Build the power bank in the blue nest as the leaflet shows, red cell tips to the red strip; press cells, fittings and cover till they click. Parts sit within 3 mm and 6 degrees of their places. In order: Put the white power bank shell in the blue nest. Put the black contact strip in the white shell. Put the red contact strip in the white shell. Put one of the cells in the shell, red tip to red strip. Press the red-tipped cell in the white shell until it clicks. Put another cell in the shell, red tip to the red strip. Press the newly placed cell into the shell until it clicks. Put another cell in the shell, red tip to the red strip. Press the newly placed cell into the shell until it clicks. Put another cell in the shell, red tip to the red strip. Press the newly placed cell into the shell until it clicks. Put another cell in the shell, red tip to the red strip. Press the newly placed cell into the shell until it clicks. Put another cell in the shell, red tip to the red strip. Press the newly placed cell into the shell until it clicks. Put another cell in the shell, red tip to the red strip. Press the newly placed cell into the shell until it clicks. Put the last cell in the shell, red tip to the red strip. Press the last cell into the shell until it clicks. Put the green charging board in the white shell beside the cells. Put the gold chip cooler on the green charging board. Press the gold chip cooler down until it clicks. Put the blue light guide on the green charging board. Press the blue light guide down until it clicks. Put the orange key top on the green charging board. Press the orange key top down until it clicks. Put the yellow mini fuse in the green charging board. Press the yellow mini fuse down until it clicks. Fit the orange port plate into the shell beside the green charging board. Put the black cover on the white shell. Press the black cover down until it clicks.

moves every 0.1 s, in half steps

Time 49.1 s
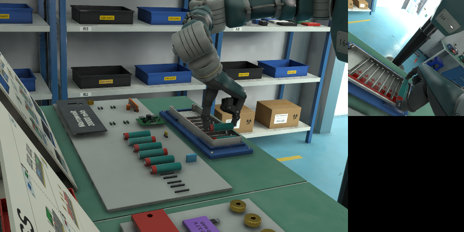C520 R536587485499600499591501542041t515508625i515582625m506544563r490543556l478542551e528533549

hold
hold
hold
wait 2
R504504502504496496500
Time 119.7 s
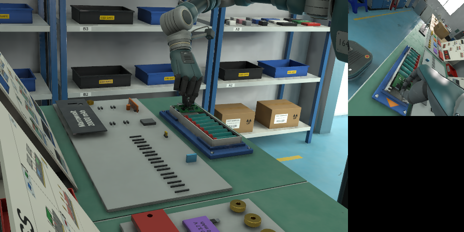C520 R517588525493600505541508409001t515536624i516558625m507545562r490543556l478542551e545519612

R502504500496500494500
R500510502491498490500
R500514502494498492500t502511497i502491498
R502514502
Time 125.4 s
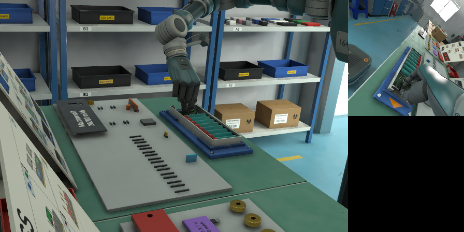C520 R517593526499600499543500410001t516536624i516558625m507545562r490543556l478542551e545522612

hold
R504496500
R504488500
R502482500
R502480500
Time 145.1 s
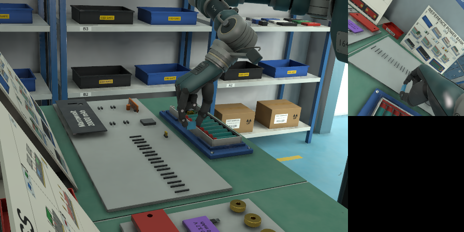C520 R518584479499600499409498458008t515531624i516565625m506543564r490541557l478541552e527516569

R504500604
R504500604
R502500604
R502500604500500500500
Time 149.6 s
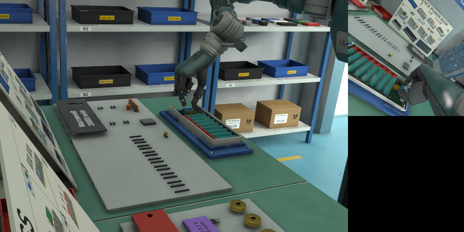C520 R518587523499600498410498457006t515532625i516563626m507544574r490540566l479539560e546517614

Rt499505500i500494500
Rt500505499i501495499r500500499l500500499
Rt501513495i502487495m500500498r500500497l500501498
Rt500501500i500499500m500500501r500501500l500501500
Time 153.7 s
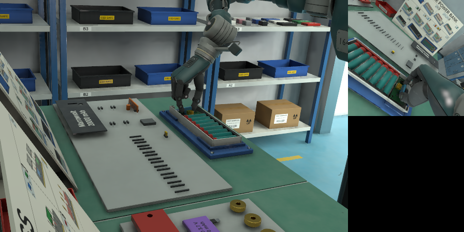C520 R517591523505600501412505453011t515528625i515564626m507544574r490540566l479539560e545517613

R502500500500502500500t501512497i502488496m500500497r500500497
R504498500500504500500t501512496m500500497r500500497l501500497
R504498498500504500500t501513496i502488496m500500497r500500497
R504498498500506502500m500500497r500500497l501501497
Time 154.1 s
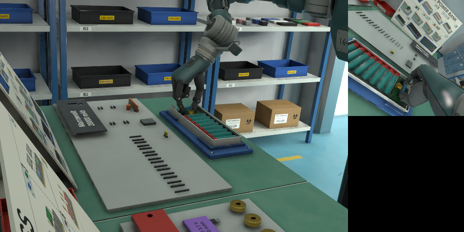C520 R518591523505600500411505456010t515529624i515563625m507544570r490540562l479539556e545517612

R504500498m500500497r500500497
R506500498500502502500m500500497r500500497l500500498
R506500500500500504500m500500497r500501497l500500498
hold
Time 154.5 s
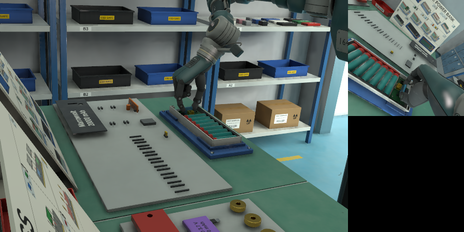C520 R518591523503600500410503457010t515529624i515563625m507544566r490540558l479540553e544517612

R504502500498500506500m500500497r500501498l500501498
R504502500498500508500
R506502500498500506500
Rm500501499r499501499l500501499
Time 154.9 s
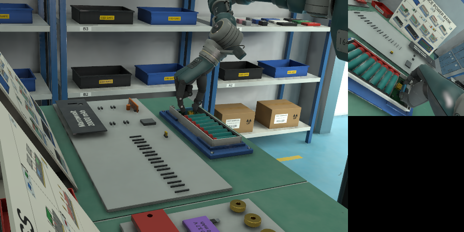C520 R518592523499600499410499457010t515529624i515563625m507544564r490541557l479541552e545518612

hold
R502498500
Rr500502499
hold
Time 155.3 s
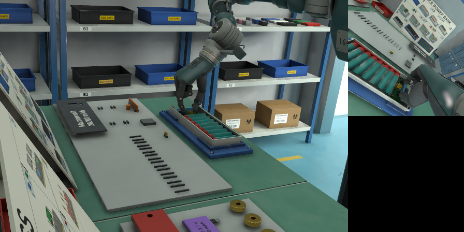C520 R518592523499600499410499457010t515529624i515563625m507545563r490542556l478541551e545518613

hold
Rt501506499i501494499r500499500
Rt501500500i500499500
Rt500499500i500501500
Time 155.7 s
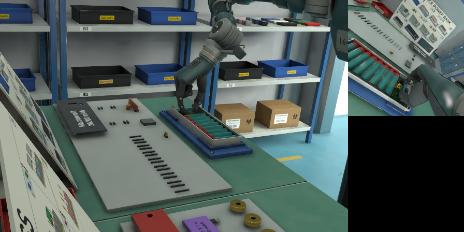C520 R518592523499600499410499457012t515528624i515564626m507545563r490542556l478541551e545518613

Rt500499500i500501500
Rt500498500i500502500
Rt500498500i500502500
Rt500498500
Ri500502500m500499504r500500503l501498502
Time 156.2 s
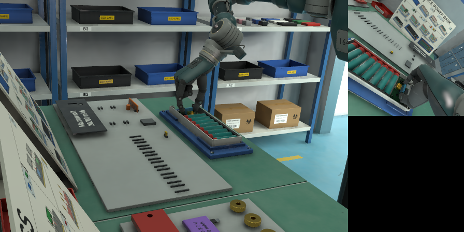C520 R518592523499600499410499457015t515526624i515567625m507545563r490542556l478541551e545518613

Ri500502500m500498507r500499504l501498505
Ri500502500m499498508r500498507l500498505
R502494498m499500503
R502486498t500499500m500500502r500500504l500500502
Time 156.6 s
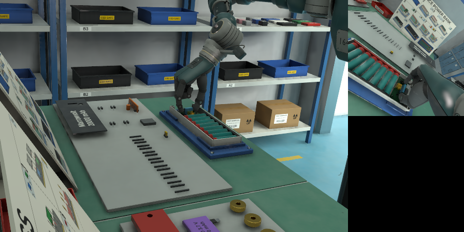C520 R518592523499600499410499457016t515525624i515569625m506543571r490540562l478539556e545518613

R498476500500494502500m500500502r500500502l501500502
R488466503500484500500m500500502r500500502
R472468508500468500500t500504500i500495500m500501503r500500502l500500502
R457482511500452500500
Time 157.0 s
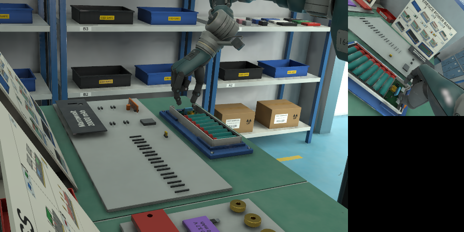C520 R515586523499600499415499447016t515525624i515568626m506543573r490540565l479539558e548516616

R447494513500440500500t500504500l500500501
R445498511500440500500t500503500i500496499e506476502
R448496509500444500500t501507499i501492498m500500498r500500498l501501498
R452496509500448500500t500500499i500499500m499500500r499500500l501500500
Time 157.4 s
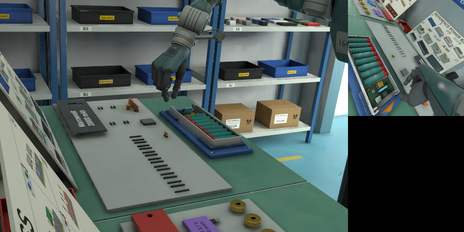C520 R504585526500600499444499417007t515531624i516561625m506544574r490540566l479539559e549512617

R455498511500450500500t499499501i499503501m500500501r500500501l500500501
R453500511500446500500t499497501m500500501r500500501e479526479
R450500509500442500500e474540473
R448500509500438500500
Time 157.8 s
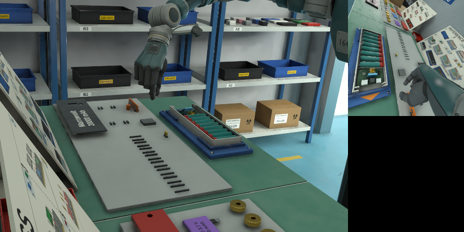C520 R493585528501600500479500402009t515529625i515564626m506544574r490540566l478539560e545516613

R443498511500432500500
R435498512500424500500e447544415
R443506511498430500500e450544409
R456520509498446498500e459532410
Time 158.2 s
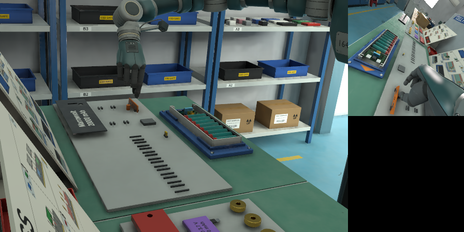C520 R480585531501600499528499404009t515529624i515564626m506544574r490540566l478539560e536523597

R474520506500468500500
R492518502502486502500
R500508502502496502500
hold
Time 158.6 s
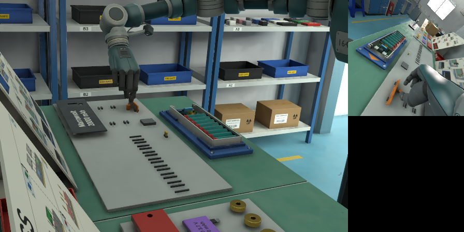C520 R476589531501600499542498409009t515529624i515564626m506544574r490540566l478539560e532526589

hold
hold
R504508498
R504518500
R502524500
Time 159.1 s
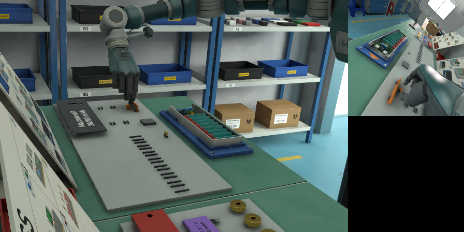C520 R476591531501600499542499409009t515529624i515564626m506544574r490540566l478539560e532527589

R502522500t500503500i500496500
R504516500t500506500i501494500
R504508500i501494500
Rt500505500i501494500
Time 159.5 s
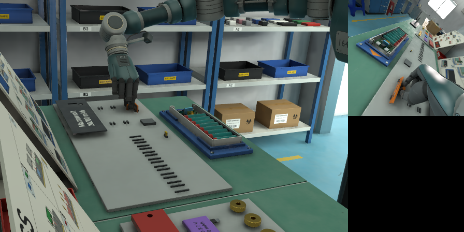C520 R476595532501600499542499409002t515534625i516559626m506544574r490540566l478539560e532529588

Rt500505500i500494500
Rt500503499i500497499
R502500500t501507497i501493497m500500498r500500498l501500498
Rt501511496i502489495m500500497r500500497l501500497
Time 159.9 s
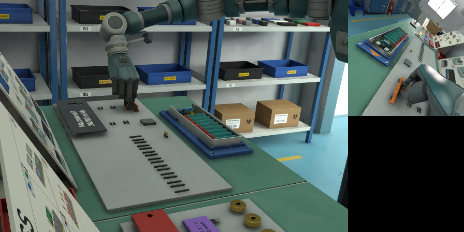C520 R476595531501600499542499409001t515535625i516557626m506544574r490540566l478539560e532529588

Rt502512496m500500497r500500497
R504496500i502489496m500500497r500500497l501500497
R504488500m500500497r500500497
R504478498m500500497r500500497l500500498
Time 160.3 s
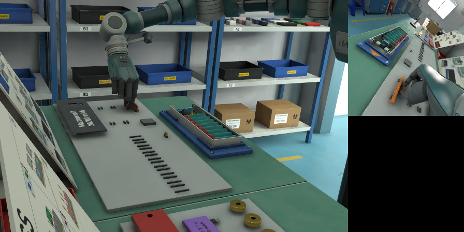C520 R476595532501600499542499409000t515536624i516556625m506544570r490540562l479539556e532528588

R504462498m500500497r500500497l500500498
R510452497
R542452492m500500497r500501497l500501498
R575462485e526476561
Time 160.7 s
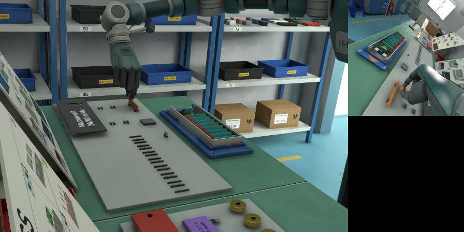C520 R479586531501600499542499409000t515536624i516556625m506544566r490540559l479539553e533525593

R599476482498500500500m500500497l500501498e532478568
R609490479r500501499l500501499
R613500477
R613500477m500501499r499501499l500501499
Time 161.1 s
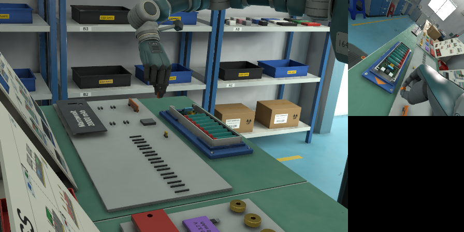C520 R498584528500600499542499409000t515536624i516556625m507544564r490541557l478541552e541522606

R611500477
R605500480500498500500
R583508485e517498521
R555516489e509500510
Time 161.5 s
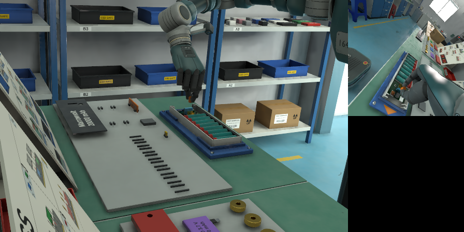C520 R520584524500600499543499410000t515536624i516556625m507545563r490542556l478542551e546521613

R528518494e504500506
R512516497
hold
R504502500
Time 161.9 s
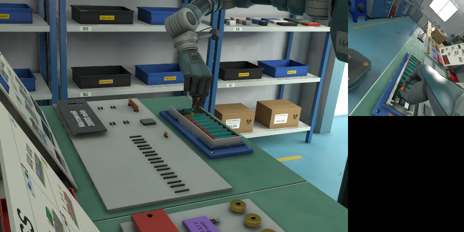C520 R524588523500600499543499410000t515536624i516556625m507545563r490542556l478542551e546521614

hold
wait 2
R502504498
R502508498
R502512498
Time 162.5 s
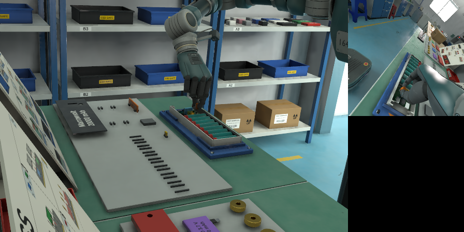C520 R525588523500600499543499410000t515536624i516556625m507545563r490542556l478542551e546522613

R502514500
R502512500
R502508500
hold
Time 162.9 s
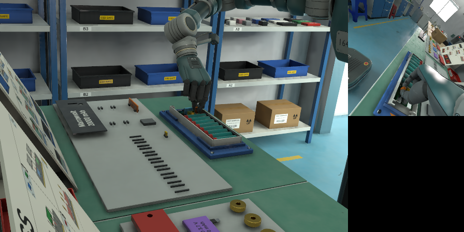C520 R524591523501600499543499410000t515536624i516556625m507545563r490542556l478542551e546523613

hold
hold
Rt501506498i501495498
Rt499500500i500499500
Rt500499500i500501500
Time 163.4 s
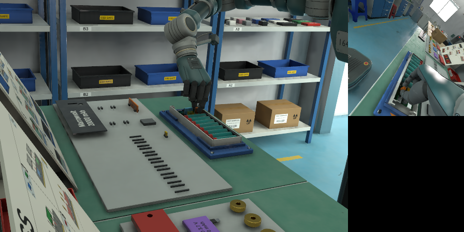C520 R524591523500600499543499410002t514535624i516557626m507545563r490542556l478542551e546523613

Rt500498500i500501500
Rt501498500i500502500
Rt500497500i499503500
Rt500497500i499504500
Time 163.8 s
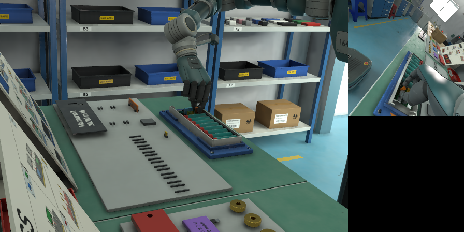C520 R524591523500600499543499410006t515532624i516560626m507545563r490542556l478542551e546523613

Rt500498500i499504500m500498503r500499504l500499504
Rm500499504l500499503
Rm500499508r500499507l501498506
R502490498l501500503
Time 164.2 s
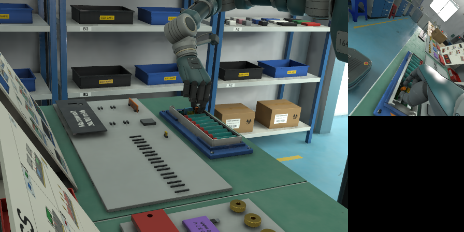C520 R524591523501600499543499410008t515531624i515563626m507543569r490540562l478540556e546523613

R502476498m500500503r500500504l500500503
R504470496m500500502l500500502
R508480494m500500502r500500502
R507492486
